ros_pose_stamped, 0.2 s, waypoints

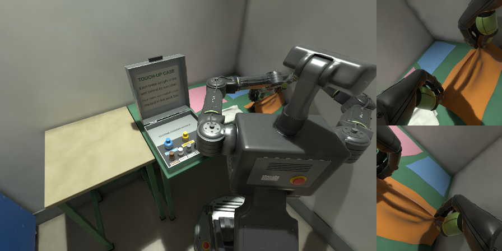R 638 -240 876, 3 -4 -100, 83 56 1, 0, tips 16 41 123, 21 56 125, 4 57 124, -12 52 122, -28 53 109. L 535 -86 876, 1 0 -100, -96 -27 -1, 0, tips 15 -44 122, 21 -58 124, 4 -57 124, -12 -54 121, -28 -57 109. Base. Camera -380 262 1497, 73 5 -68, 7 -100 -1
right_pose: {position: {x: 0.6382, y: -0.2395, z: 0.8764}, orientation: {x: 0.468, y: 0.883, z: -0.008, w: 0.023}}
right_gripper: {position: 0.0000}
right_thumb: {thumb_x: 0.0156, thumb_y: 0.0410, thumb_z: 0.1227}
right_index: {index_x: 0.0211, index_y: 0.0556, index_z: 0.1252}
right_middle: {middle_x: 0.0042, middle_y: 0.0566, middle_z: 0.1241}
right_ring: {ring_x: -0.0122, ring_y: 0.0521, ring_z: 0.1216}
right_little: {little_x: -0.0280, little_y: 0.0533, little_z: 0.1095}
left_pose: {position: {x: 0.5347, y: -0.0858, z: 0.8761}, orientation: {x: -0.797, y: 0.604, z: -0.001, w: 0.003}}
left_gripper: {position: 0.0000}
left_thumb: {thumb_x: 0.0155, thumb_y: -0.0443, thumb_z: 0.1216}
left_index: {index_x: 0.0206, index_y: -0.0581, index_z: 0.1244}
left_middle: {middle_x: 0.0042, middle_y: -0.0565, middle_z: 0.1243}
left_ring: {ring_x: -0.0123, ring_y: -0.0543, ring_z: 0.1215}
left_little: {little_x: -0.0277, little_y: -0.0567, little_z: 0.1093}
base: {forward: 0.0000, left: 0.0000, turn_left: 0.000}

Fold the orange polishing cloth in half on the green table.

right_pose: {position: {x: 0.6326, y: -0.2430, z: 0.8989}, orientation: {x: 0.468, y: 0.883, z: -0.001, w: 0.026}}
right_gripper: {position: 0.0003}
right_thumb: {thumb_x: 0.0156, thumb_y: 0.0469, thumb_z: 0.1207}
right_index: {index_x: 0.0206, index_y: 0.0497, index_z: 0.1231}
right_middle: {middle_x: 0.0043, middle_y: 0.0552, middle_z: 0.1235}
right_ring: {ring_x: -0.0122, ring_y: 0.0536, ring_z: 0.1216}
right_little: {little_x: -0.0279, little_y: 0.0533, little_z: 0.1095}
left_pose: {position: {x: 0.5290, y: -0.0888, z: 0.8991}, orientation: {x: -0.794, y: 0.608, z: -0.002, w: 0.003}}
left_gripper: {position: 0.0001}
left_thumb: {thumb_x: 0.0158, thumb_y: -0.0471, thumb_z: 0.1205}
left_index: {index_x: 0.0203, index_y: -0.0556, index_z: 0.1238}
left_middle: {middle_x: 0.0042, middle_y: -0.0569, middle_z: 0.1242}
left_ring: {ring_x: -0.0123, ring_y: -0.0548, ring_z: 0.1215}
left_little: {little_x: -0.0275, little_y: -0.0575, little_z: 0.1094}
base: {forward: 0.0002, left: 0.0000, turn_left: 0.000}
